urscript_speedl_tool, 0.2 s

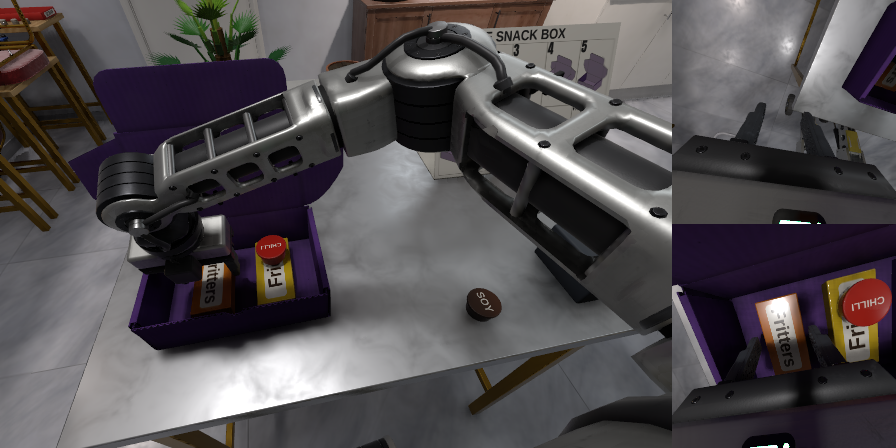R -197 389 265, -5 97 24, 98 0 20, 67. L -386 275 94, 0 100 0, 96 0 29, 50. Base. Camera 437, 0 73 69, 100 0 0

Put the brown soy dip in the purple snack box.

speedl(in_tool([0.052, 0.009, -0.210, 0.00, 0.01, 0.02]), a=5) # right
rq_move(101) # right
speedl(in_tool([0.000, 0.000, 0.000, 0.00, 0.00, 0.00]), a=5) # left
rq_move(140) # left
set_base([0.000, 0.000, 0.00])
